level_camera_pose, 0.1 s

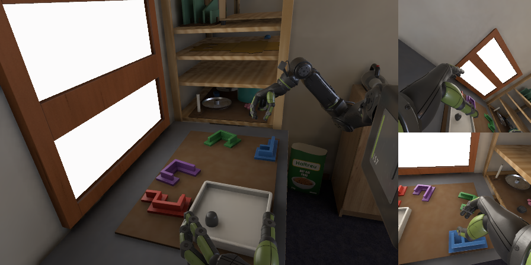R 209 404 885, -29 85 -44, -72 11 68, 29, tips 15 24 124, 24 68 125, 6 68 125, -10 40 67, -21 39 60. L 26 286 268, -6 4 100, 100 8 6, 96, tips 15 12 123, 21 -106 124, 4 -106 125, -13 -107 122, -28 -104 102. Base. Camera 570, -3 46 89, 100 6 0
R552601471471585456428511568029t500500500i500500500m500500500r500500500l500500500 L507572317494504600600508506096t500500500i500500500m500500500r500500500l500500500 B500500500

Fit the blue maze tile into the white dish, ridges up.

R558607471487595470417506556024t501504500i500498500m500498500r500500498l501500500
